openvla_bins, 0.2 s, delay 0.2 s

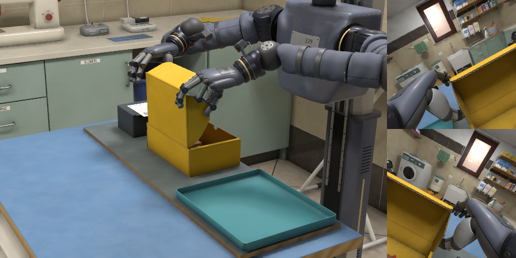R -120 -126 1728, -24 97 -10, -75 -25 -61, 72, tips 18 3 125, 21 90 126, 4 90 125, -12 91 122, -28 92 108. L 3 -55 1534, -49 82 30, 79 27 56, 72, tips 18 -3 124, 24 -90 125, 7 -90 125, -10 -40 66, -21 -39 59. Base. Camera 1562, 1 -94 -35

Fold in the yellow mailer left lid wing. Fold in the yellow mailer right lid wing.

128 128 127 129 127 126 189 127 129 128 128 128 128 128 128 128 128 128 128 128 128 128 128 128 128 129 129 128 186 128 128 128 128 128 128 128 128 128 128 128 128 128 128 128 128 128 128
